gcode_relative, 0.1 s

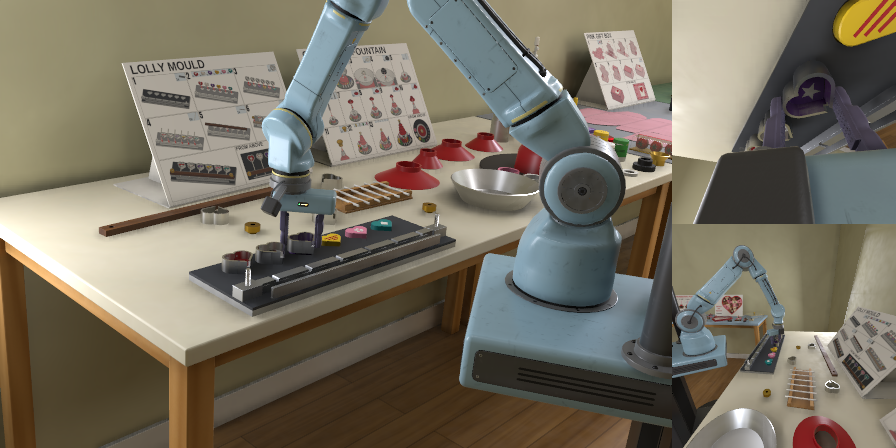R 514 -48 819, 0 -1 -100, -98 -20 0, 46. Base. Camera 145 1149 1303, 22 -91 -34, -96 -26 7

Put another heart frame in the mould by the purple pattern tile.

G91 G1 X0.0 Y0.0 Z-1.3 A0.0 B0.0 C0.0 S38.0
